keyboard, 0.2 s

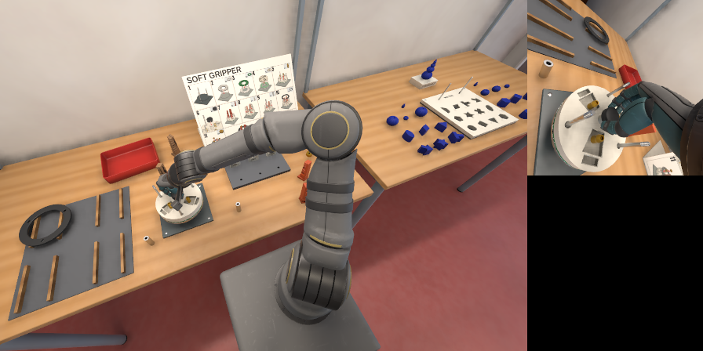R -268 570 350, -1 100 6, -92 -3 39, 21, tips 13 21 104, 18 55 105, 3 56 105. Base. Camera 662, 0 80 59, 100 0 0

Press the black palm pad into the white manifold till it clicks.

> d1 f4 s1 x15 thumb 0 2 0 index 0 -2 0 middle 1 -1 0
